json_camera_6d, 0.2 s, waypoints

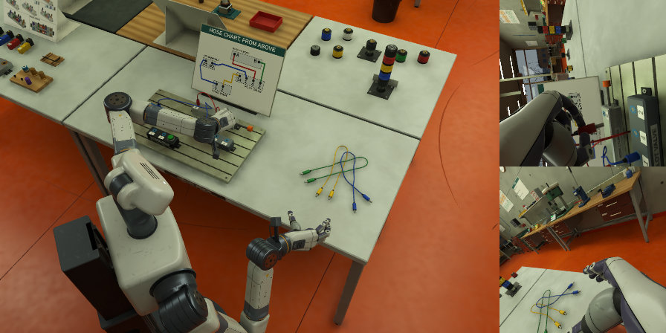R 184 162 1349, 24 -47 85, 96 22 -15, 96, tips 15 -12 123, 21 106 124, 4 106 125, -13 107 122, -28 104 102. L -115 -174 1719, -30 -15 94, -91 33 -23, 2, tips 18 -34 107, 19 -57 108, 7 -45 62, -10 -43 56, -22 -43 50. Base. Camera 1400, -4 -62 -78
{"right": {"position": [0.184, 0.162, 1.349], "rotation": [0.116, -0.854, -0.507, 0.964, 0.219, -0.149], "gripper": 0.096, "thumb": [0.015, -0.012, 0.123], "index": [0.021, 0.106, 0.124], "middle": [0.004, 0.106, 0.125], "ring": [-0.013, 0.107, 0.122], "little": [-0.028, 0.104, 0.102]}, "left": {"position": [-0.115, -0.174, 1.719], "rotation": [0.275, 0.932, 0.234, -0.915, 0.329, -0.234], "gripper": 0.002, "thumb": [0.018, -0.034, 0.107], "index": [0.019, -0.057, 0.108], "middle": [0.007, -0.045, 0.062], "ring": [-0.010, -0.043, 0.056], "little": [-0.022, -0.043, 0.050]}, "base": [0.000, 0.000, 0.000]}

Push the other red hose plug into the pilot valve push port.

{"right": {"position": [0.184, 0.162, 1.349], "rotation": [0.116, -0.854, -0.507, 0.964, 0.219, -0.150], "gripper": 0.096, "thumb": [0.015, -0.012, 0.123], "index": [0.021, 0.106, 0.124], "middle": [0.004, 0.106, 0.125], "ring": [-0.013, 0.107, 0.122], "little": [-0.028, 0.104, 0.102]}, "left": {"position": [-0.131, -0.186, 1.743], "rotation": [0.218, 0.906, 0.364, -0.931, 0.305, -0.202], "gripper": 0.000, "thumb": [0.019, -0.044, 0.102], "index": [0.020, -0.047, 0.103], "middle": [0.007, -0.045, 0.062], "ring": [-0.010, -0.043, 0.056], "little": [-0.021, -0.042, 0.050]}, "base": [0.000, 0.000, 0.000]}
